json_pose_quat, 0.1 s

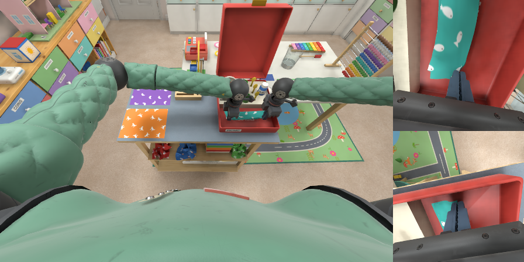R 596 -374 778, -1 0 -100, -100 -2 1, 2. L 591 -181 778, 0 0 -100, -100 3 0, 2. Base. Head 0 60. Camera 128 -5 1457, 49 0 -87, 0 -100 0
{"right": {"position": [0.596, -0.374, 0.778], "rotation": [0.006, 0.715, -0.699, -0.004], "gripper": 0.002}, "left": {"position": [0.591, -0.181, 0.778], "rotation": [0.002, 0.695, -0.719, -0.001], "gripper": 0.002}, "base": [0.000, 0.000, 0.000], "head": [0.000, 1.051]}

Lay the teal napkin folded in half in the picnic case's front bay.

{"right": {"position": [0.596, -0.375, 0.782], "rotation": [0.007, 0.715, -0.699, -0.004], "gripper": 0.001}, "left": {"position": [0.592, -0.180, 0.782], "rotation": [0.003, 0.695, -0.719, -0.003], "gripper": 0.004}}
